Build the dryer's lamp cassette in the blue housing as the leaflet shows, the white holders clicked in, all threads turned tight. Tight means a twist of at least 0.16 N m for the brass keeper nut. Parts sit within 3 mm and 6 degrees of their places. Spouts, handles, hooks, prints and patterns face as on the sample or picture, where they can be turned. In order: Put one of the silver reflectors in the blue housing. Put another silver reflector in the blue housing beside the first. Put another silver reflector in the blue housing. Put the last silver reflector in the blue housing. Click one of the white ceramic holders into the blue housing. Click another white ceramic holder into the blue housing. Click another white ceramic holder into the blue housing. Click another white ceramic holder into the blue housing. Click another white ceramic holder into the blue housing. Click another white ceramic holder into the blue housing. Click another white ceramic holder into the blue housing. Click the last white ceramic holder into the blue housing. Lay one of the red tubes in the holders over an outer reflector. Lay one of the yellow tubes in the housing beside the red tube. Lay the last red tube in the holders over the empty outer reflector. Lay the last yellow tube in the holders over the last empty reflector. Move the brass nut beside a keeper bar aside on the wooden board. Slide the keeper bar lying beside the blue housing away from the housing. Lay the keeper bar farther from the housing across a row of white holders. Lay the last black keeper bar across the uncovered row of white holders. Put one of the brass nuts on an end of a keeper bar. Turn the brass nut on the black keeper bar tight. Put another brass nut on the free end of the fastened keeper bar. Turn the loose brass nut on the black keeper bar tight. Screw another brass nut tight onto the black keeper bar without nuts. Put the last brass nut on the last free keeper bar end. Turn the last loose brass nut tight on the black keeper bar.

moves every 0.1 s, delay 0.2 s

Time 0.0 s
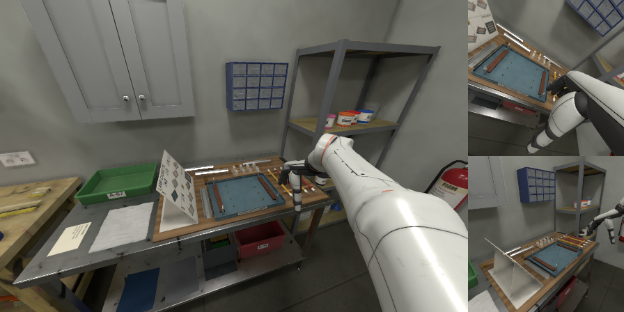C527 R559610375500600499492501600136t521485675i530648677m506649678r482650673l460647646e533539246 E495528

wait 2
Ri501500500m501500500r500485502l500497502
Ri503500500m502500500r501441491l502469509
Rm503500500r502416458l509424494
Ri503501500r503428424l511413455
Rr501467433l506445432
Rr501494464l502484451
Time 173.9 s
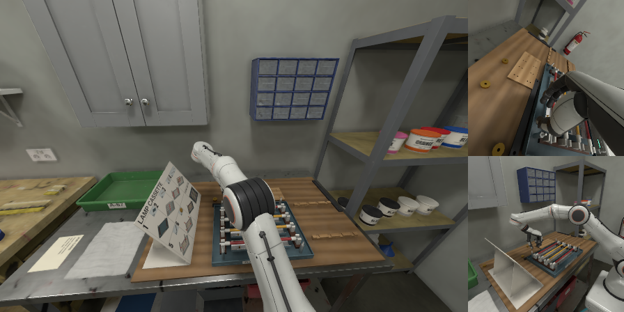C528 R498643413501600498600499496034t521539676i534594678m509594678r486557594l470555584e510565318 E495528

R488500511502482501500
R487500511502482501500
R487500512501482501500
R488500512501483500500
R488501511502483501500
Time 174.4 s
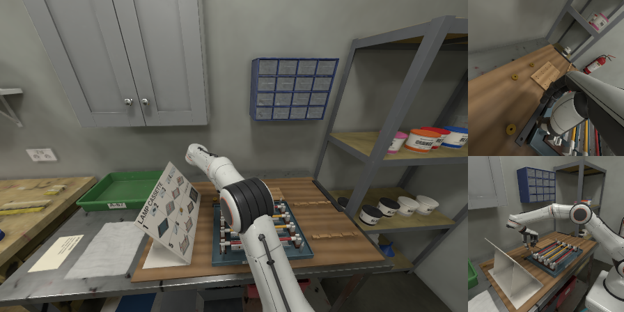C528 R491644420500600498595500531034t521539676i534594678m509594678r486557594l470555584e509563315 E495528

R488502511502483501500
R489502512501483501500
R488504512501482501500
R488506511501482501500
R490509510502484501500
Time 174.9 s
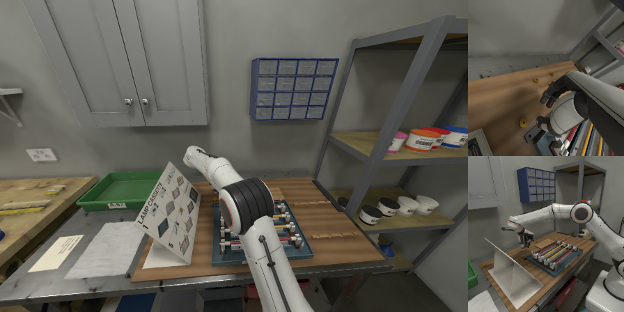C528 R484646426501600499582500558034t521539676i534594678m509594678r486557594l470555584e509562314 E495528

R493513508502487501500
R497511504501492501500
R500505501
hold
hold
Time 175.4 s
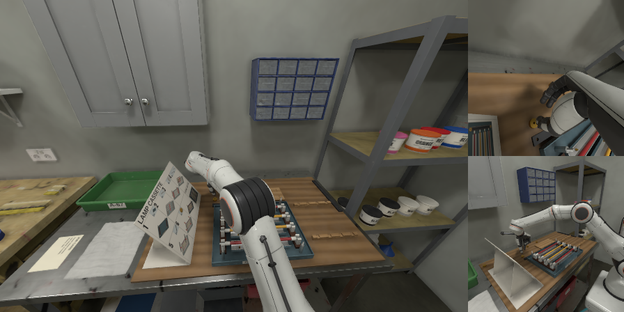C528 R479652431501600500565500576034t521539676i534594678m509594678r486557594l470555584e509562314 E495528

hold
hold
R501506500
R501513500
R502515499
R502510499
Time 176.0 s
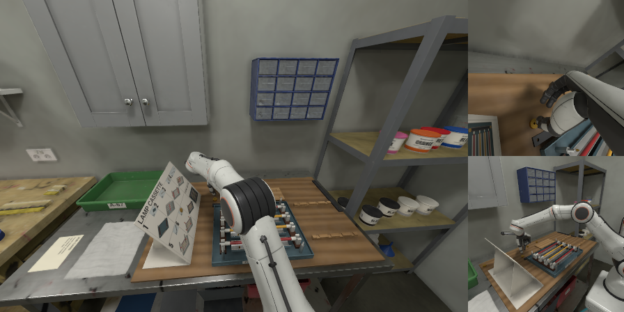C528 R480652431500600500566500575034t521539676i534594678m509594678r486557594l470555584e509562314 E495528

R502505502
R503502505
R505501509
R507501513
R508501517
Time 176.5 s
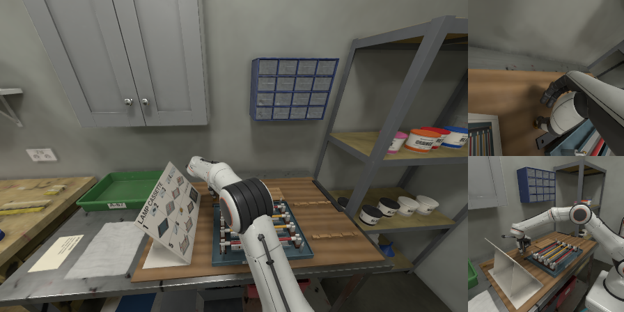C528 R480658432500600500566500575034t521538676i534594678m509594678r486557594l470555584e509564316 E495528

R508499518
R509498518
R509498518
R508499518
R508499518
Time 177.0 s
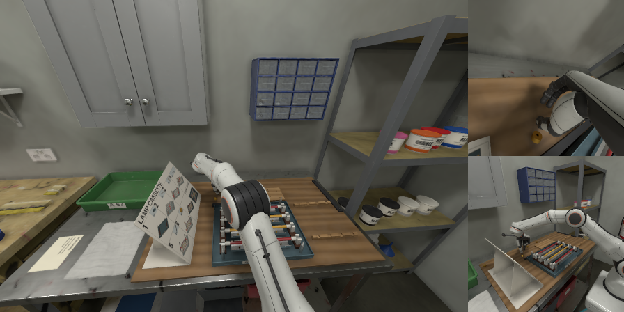C528 R484658441500600500566500575034t521539676i534594678m509594678r486557594l470555584e509570322 E495528

R508499518
R508498518
R508498516
R507499514
R504499508
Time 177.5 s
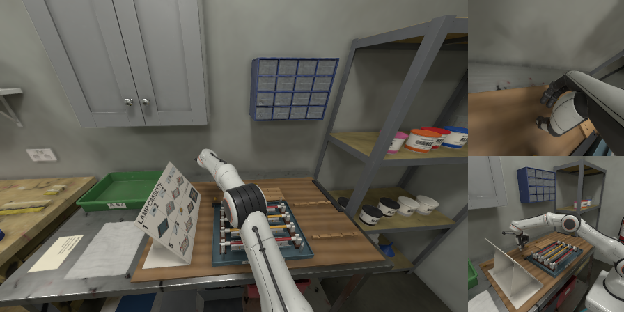C528 R488658452500600499566500575034t521539676i534594678m509594678r486557594l470555584e509578329 E495528

R502499502
hold
hold
hold
hold
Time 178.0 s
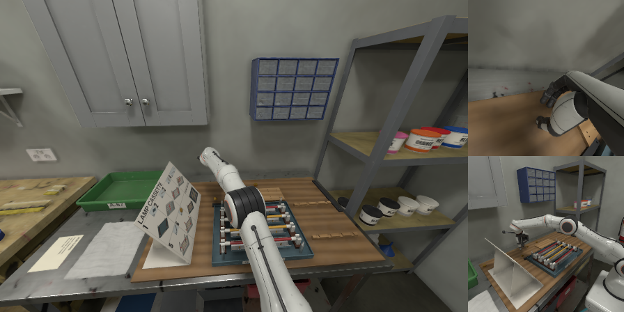C528 R490658456500600500566500575034t521539676i534594678m509594678r486557594l470555584e510582332 E495528

R501491497
R500484494
R498485484500496500500
R496493473500492500500
R494496463500490500500
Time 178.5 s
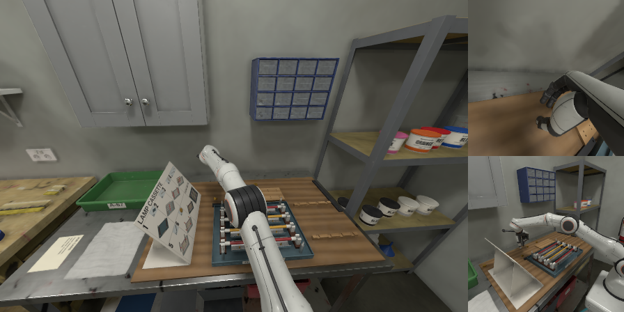C528 R489654454500600500565500576034t521539676i534594678m509594678r486557594l470555584e510580330 E495528

R493497457500490500500
R492499453500489500500
R493500454499489500500
R494500460499491501500
R496500471499493501500
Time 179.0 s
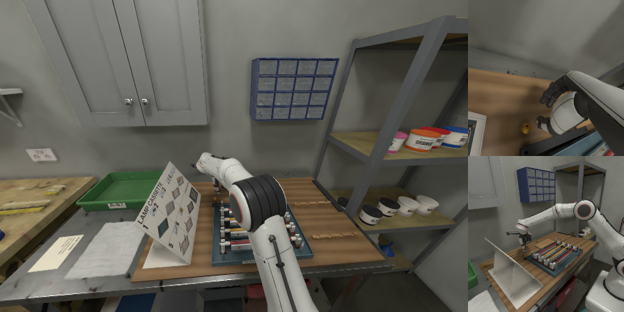C528 R485653433500600501549499587034t521539676i534594678m509594678r486557594l470555584e514559313 E495528

R498500484499496500500
hold
hold
hold
hold
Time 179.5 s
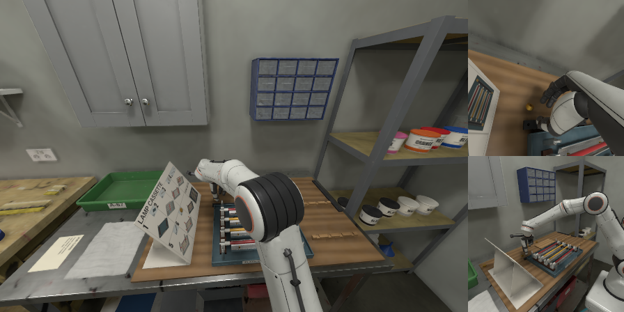C528 R483654423500600501541499591034t521539676i534594678m509594678r486557594l470555584e517552303 E495528

hold
R497496508500503500500
R493493517500507500500
R490492521499508500500
R491492519500507500500
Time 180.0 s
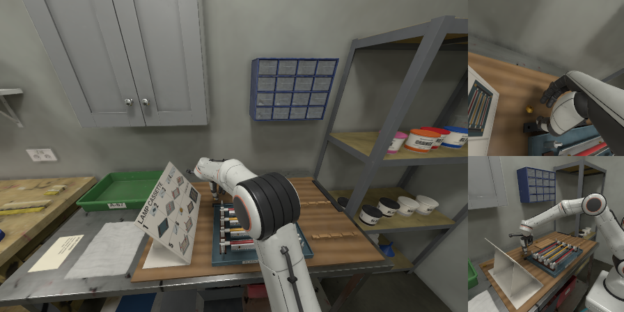C528 R481652426500600500545500589034t521539676i534594678m509594678r486557594l470555584e515554307 E495528

R495494511501504500500
hold
hold
hold
R501506499
